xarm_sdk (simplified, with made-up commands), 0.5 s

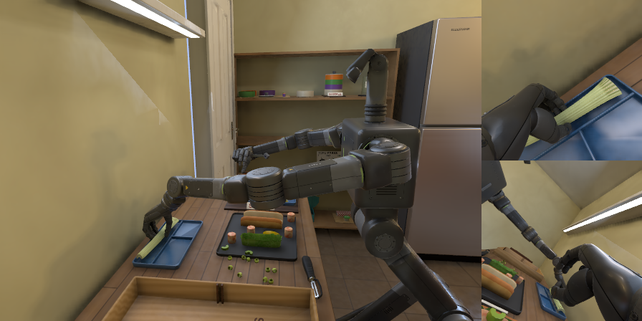R 476 -252 1029, 6 86 -50, 0 50 87, 32, tips 14 23 124, 24 70 125, 6 70 125, -10 40 66, -21 39 60. L 714 126 892, 0 -10 -100, -100 7 0, 21, tips 15 -29 124, 21 -65 125, 4 -64 125, -12 -64 121, -27 -62 109. Base. Camera 292 1024 1404, 14 -96 -26, -99 -14 -2
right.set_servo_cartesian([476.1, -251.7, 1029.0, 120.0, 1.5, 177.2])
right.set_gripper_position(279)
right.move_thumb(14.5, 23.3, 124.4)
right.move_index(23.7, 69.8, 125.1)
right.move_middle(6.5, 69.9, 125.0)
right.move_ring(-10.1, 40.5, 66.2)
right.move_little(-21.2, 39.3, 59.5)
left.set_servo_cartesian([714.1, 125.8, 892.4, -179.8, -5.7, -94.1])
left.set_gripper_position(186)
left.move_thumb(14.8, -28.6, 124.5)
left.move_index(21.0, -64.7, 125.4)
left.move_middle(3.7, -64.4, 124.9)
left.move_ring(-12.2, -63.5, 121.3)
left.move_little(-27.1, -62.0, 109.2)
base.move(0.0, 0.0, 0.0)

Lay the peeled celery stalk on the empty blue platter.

right.set_servo_cartesian([475.6, -252.0, 1029.2, 120.0, 1.5, 177.2])
right.set_gripper_position(280)
right.move_thumb(14.6, 23.3, 123.7)
right.move_index(23.7, 69.1, 125.2)
right.move_middle(6.4, 70.0, 124.9)
right.move_ring(-10.2, 40.5, 66.4)
right.move_little(-21.6, 39.3, 58.8)
left.set_servo_cartesian([714.5, 125.8, 884.2, -179.7, -5.7, -94.1])
left.set_gripper_position(56)
left.move_thumb(14.8, -42.6, 120.5)
left.move_index(20.8, -57.5, 123.4)
left.move_middle(3.8, -61.7, 124.0)
left.move_ring(-11.9, -60.6, 120.3)
left.move_little(-27.1, -61.9, 109.2)
base.move(0.2, 0.0, 0.0)
